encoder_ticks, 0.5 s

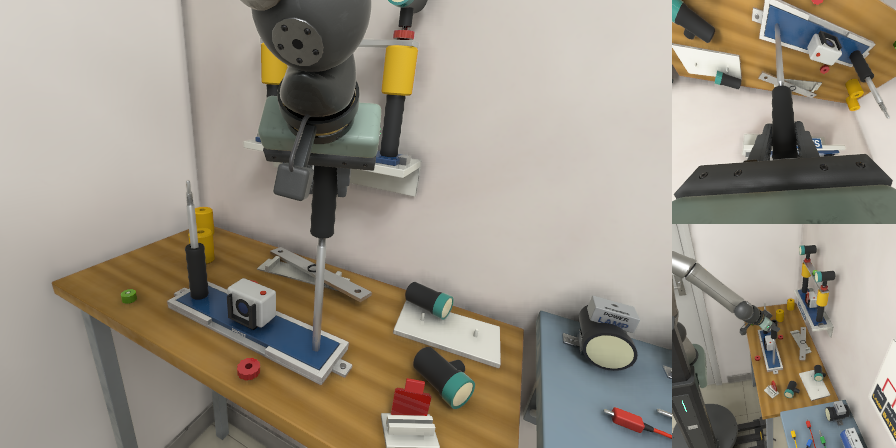R joints 88 1 -23 131 -115 -31 85, -20 -457 275, 26 -63 -73, 92 38 0, 31. Torso joints 517. Base. Camera -216 -95 394, 41 -83 -38, -88 -46 7
3047,2055,1788,3534,740,1692,3010,31,517,0,0,2048

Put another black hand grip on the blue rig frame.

3108,2152,1840,3586,1001,1700,2723,21,517,0,0,2048
